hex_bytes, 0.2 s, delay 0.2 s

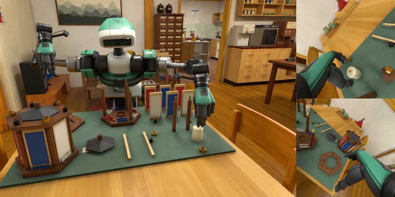R -484 191 974, 2 100 0, 37 -1 -93, 96, tips 15 -12 123, 21 106 124, 4 106 125, -13 107 122, -28 104 102. L 213 361 740, 0 100 -1, 4 1 100, 64, tips 15 -7 124, 24 -86 125, 7 -87 125, -10 -40 66, -21 -39 60. Base. Camera 468, 0 34 94, 100 0 0

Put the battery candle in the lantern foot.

8008008008008008000008008008008008008008008008008008008008008008007FC801809800800800536800800800800800800800800800800800800800800800800800800
